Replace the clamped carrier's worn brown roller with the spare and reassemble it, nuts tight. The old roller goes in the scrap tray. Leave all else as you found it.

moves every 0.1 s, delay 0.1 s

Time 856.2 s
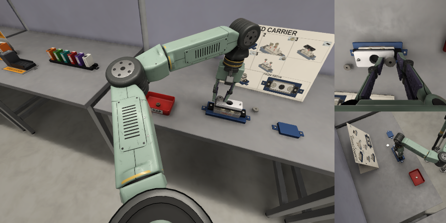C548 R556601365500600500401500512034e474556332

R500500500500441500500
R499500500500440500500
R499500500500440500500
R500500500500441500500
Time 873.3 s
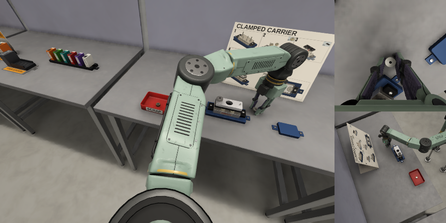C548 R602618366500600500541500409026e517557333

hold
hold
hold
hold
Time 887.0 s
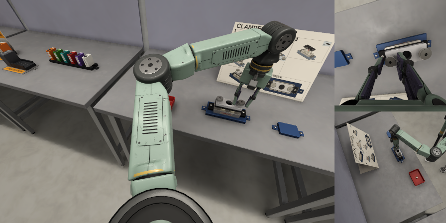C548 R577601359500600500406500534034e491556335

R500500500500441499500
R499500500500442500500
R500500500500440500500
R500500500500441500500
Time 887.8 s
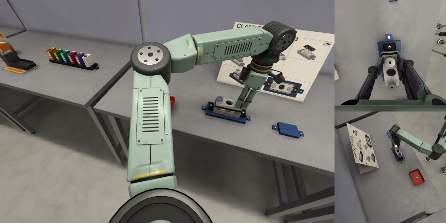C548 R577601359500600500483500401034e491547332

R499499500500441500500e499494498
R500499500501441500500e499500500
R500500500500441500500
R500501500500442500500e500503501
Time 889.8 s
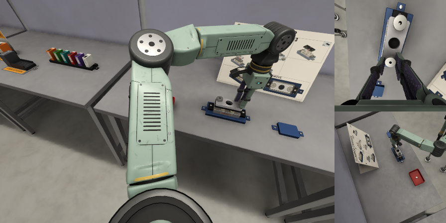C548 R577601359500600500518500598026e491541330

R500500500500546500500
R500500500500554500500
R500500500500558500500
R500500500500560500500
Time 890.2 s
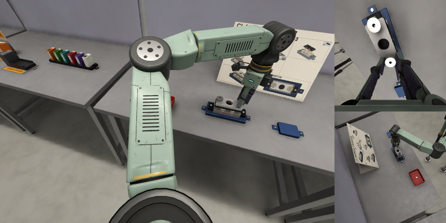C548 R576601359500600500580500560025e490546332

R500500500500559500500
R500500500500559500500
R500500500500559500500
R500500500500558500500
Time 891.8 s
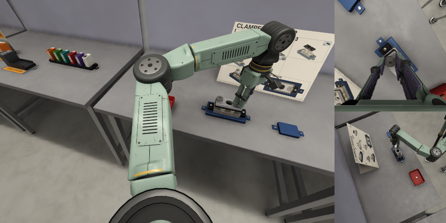C548 R577601359500600500405500468025e491556335

R499500500500559500500
R499500500500560500500e501504501
R499500500500559500500e498493498
R499500500500556500500
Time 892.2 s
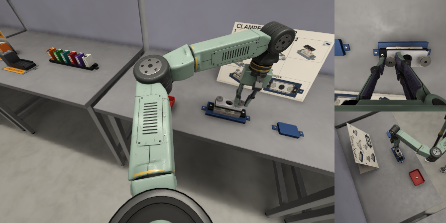C548 R577601359500600500414500552025e491556335

R499500500500543500500
R499500500500529500510
R500500500500514500508
R500500500500505500500
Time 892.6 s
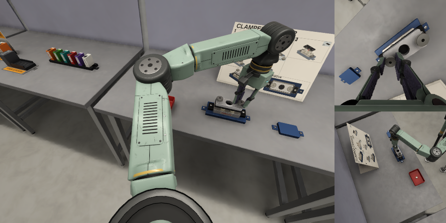C548 R577601359500600500446500584029e491557335

hold
R500500500500497500500
R500500500500481500500
R500500500500463500500
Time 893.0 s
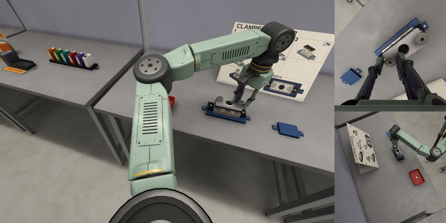C548 R577601359500600500438500579033e491557335

R500500500500451500500
R500500500500445500500
R500500500500441500500
R500499500500441500500
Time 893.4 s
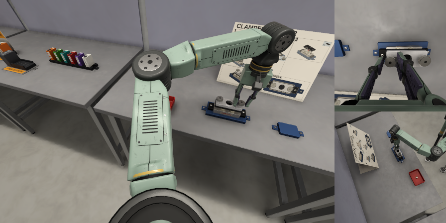C548 R577601359500600500401500513033e491553334

R500500500500441500500
R500500500500441500500
R500500500500440500500
R499500500500441500500
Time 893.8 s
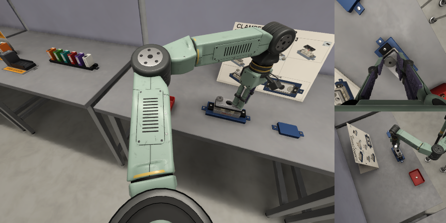C548 R577601359500600500427500432033e491548333

R500500501500441500500
R500500500500440500500e499495498
R500499500501440500500e499499499
R499500500500440500500
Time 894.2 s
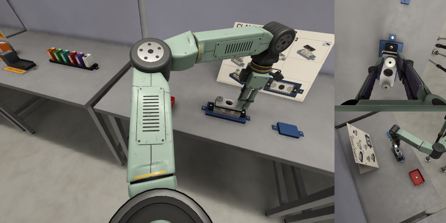C548 R577601359500600500504500400033e491546332

R500500500500440500500e500499500
R500500500500440500500e500501501
R500500500500441500500
R500500500500442500500e500503501
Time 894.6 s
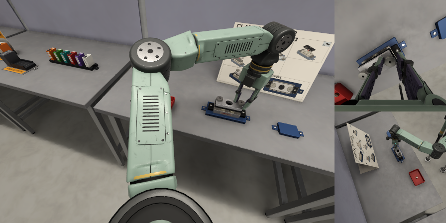C548 R577601359500600500579500439033e491545331

R500499500500440500500
R500501500500441500500e500498499
R500500500500440500500e500501500
R500500499500440500500
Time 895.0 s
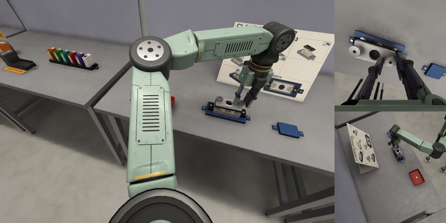C548 R577601359500600500598500521033e491545331

R500500500500440500500e500503501
R500500500500442500500e500504502
R500500500500441500500
R500500500500444500466
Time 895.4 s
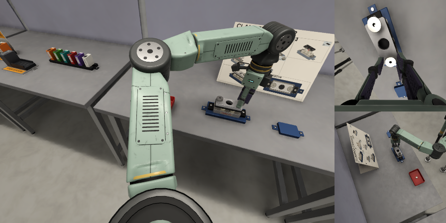C548 R577601359500600500546500589033e491545331

R500500500500462500500
R500500501500480500500
R500500500500492500500
R500500500500498500500
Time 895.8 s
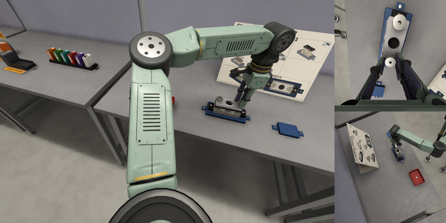C548 R577601359500600500510500599026e491542330

hold
hold
R500500500500516500500
R500500500500533500500
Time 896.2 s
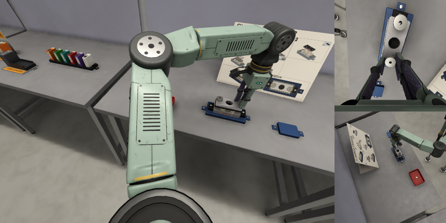C548 R577601359500600500519500598025e491542330

R500500500500545500500
R500500500500554500500
R500500500500558500500
R500500500500558500500e500515505
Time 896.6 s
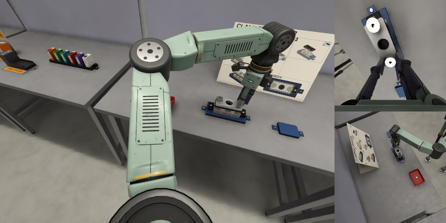C548 R577601359500600500580500560025e490547332

R500500500500560500500
R500500500500560500500
R500500500500559500500
R500500500500560500500
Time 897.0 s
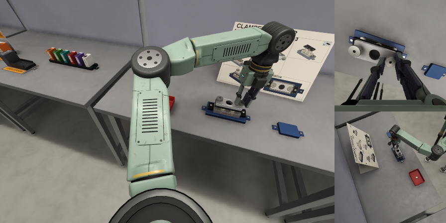C548 R577601359500600500597500477025e490552334

R500500500500559500500
R500500500500559500500
R500500500500558500500
R500500500500560500500
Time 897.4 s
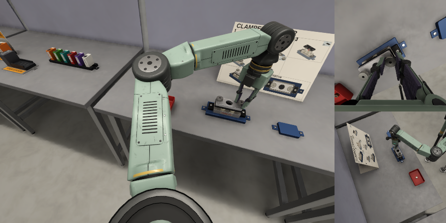C548 R577601359500600500546500411025e491556335

R500500499500559500500e499501500
R500500499500560500500e499496499
R500500499500560500500
R500500499500559500500
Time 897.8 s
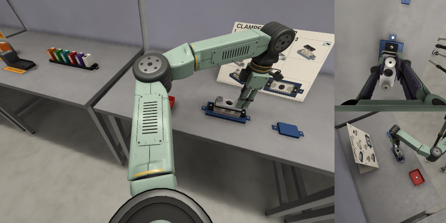C548 R577601359500600500463500407025e491556335

R500500499500560500500e499501500
R500500499500560500500e500495499
R499500500500558500500
R499500500500559500500
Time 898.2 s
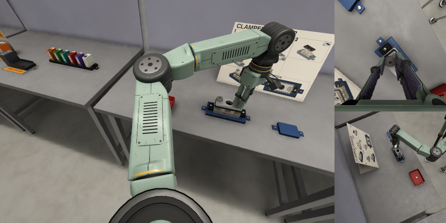C548 R577601359500600500405500468025e491556335

R499500500500560500500
R500500500500560500500e500496499
R500500500500559500500e498493498
R499500500500557500500
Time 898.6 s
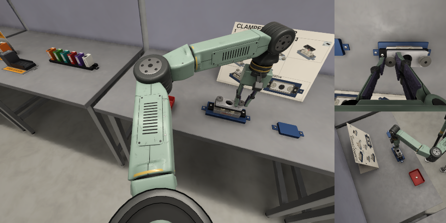C548 R577601359500600500414500551025e491556335

R499500500500545500500
R499500500500528500510
R500500500500514500508
hold
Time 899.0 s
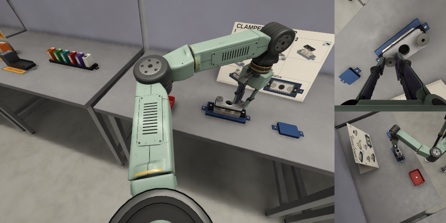C548 R577601359500600500446500584031e491558335

hold
R500500500500497500500
R500500500500482500500
R500500500500464500500
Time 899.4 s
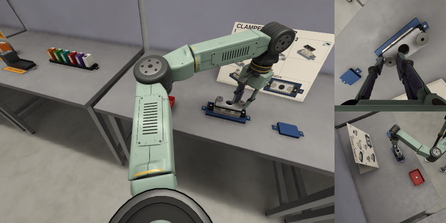C548 R577601359500600500438500579033e491557335

R500500500500450500500
R500500500500445500500
R500500500500442500500
R500500500500441500500
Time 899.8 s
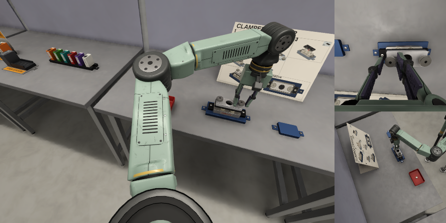C548 R577601359500600500401500513033e491554334

R500499500500440499500
R499500500500441500500
R500500500500440500500
R500500500500441500500
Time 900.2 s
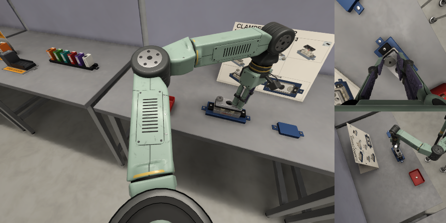C548 R577601359500600500426500432033e491550333

R500500500500441500500
R500500500500440500500
R500499500500440500500e500495498
R500499500500440500500e499498499
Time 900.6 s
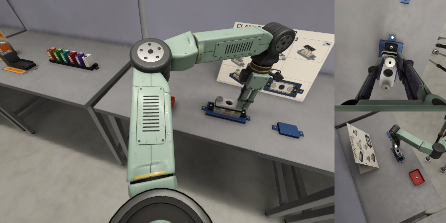C548 R577601359500600500504500400033e491545332

R500500500500440500500
R500500500500439500500e499500500
R500500500500440500500e499503501
R500501500500440500500e499501500
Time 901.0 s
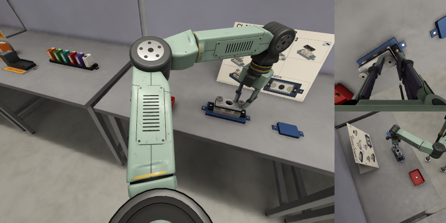C548 R577601359500600500579500439033e491545332

R500500500500441500500e500502501
R500499500500441500500
R499500500500441500500e500497499
R499500500500441501500e501503501
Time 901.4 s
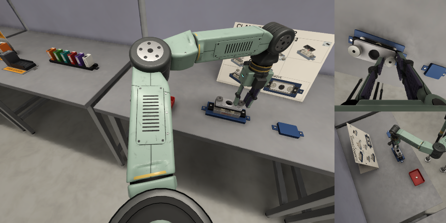C548 R576601359500600500598500521033e490545331

R500500500500440500500
R501500500500441500500e500502501
R500500500500440500500e500502501
R500501500500444500466
